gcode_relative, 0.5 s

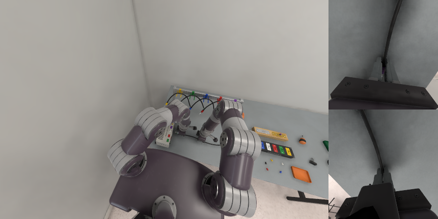R 404 -165 799, 0 0 -100, 99 -14 0, 7. L 409 -9 795, 0 0 -100, -100 -3 0, 13. Base. Camera 12 20 1690, 55 17 -82, 30 -96 0

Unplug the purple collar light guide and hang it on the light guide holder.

T1 G91 G1 X0.0 Y0.0 Z0.0 A0.0 B0.0 C0.0 S0.1
T2 G91 G1 X-0.8 Y0.5 Z-0.1 A0.0 B0.0 C0.0 S28.5
